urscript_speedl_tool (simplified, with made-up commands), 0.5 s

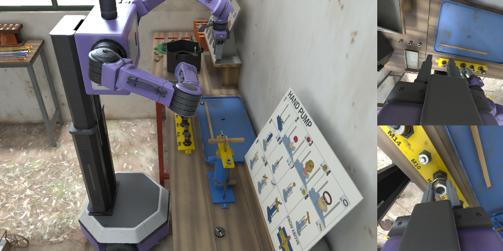R 2 858 1179, 0 100 0, 96 0 -29, 29. L 149 660 1384, 0 100 0, 9 0 -100, 36. Base. Camera 931, 1 62 79, 100 -2 0

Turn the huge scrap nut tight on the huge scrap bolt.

right: speedl(in_tool([0.000, 0.000, 0.001, -0.01, 0.00, 2.18]), a=5)
right: rq_move(255)
left: speedl(in_tool([0.000, 0.000, 0.000, 0.00, 0.00, 0.00]), a=5)
left: rq_move(156)
set_base([0.000, 0.000, 0.000])
